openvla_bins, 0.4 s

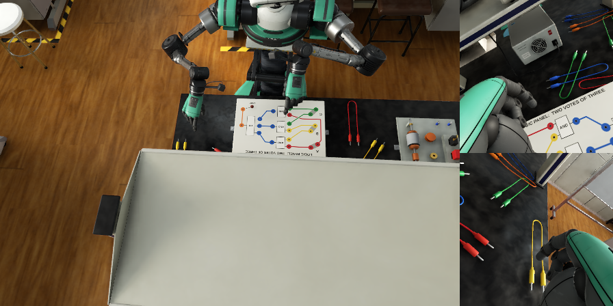R -134 -139 1439, 5 43 90, -36 85 -38, 48, tips 15 4 124, 15 90 125, 6 44 75, -10 41 66, -21 39 60. L 219 -198 1306, -10 41 91, 3 -91 41, 48, tips 15 -4 124, 15 -90 125, 6 -44 74, -10 -40 66, -21 -39 59. Base. Camera 1396, -8 -39 -92

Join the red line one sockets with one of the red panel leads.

153 205 146 138 137 138 61 128 139 128 128 115 128 128 128 128 128 128 128 128 128 128 119 177 198 124 65 112 61 128 116 128 128 140 128 128 128 128 128 128 128 128 128 128 128 128 128
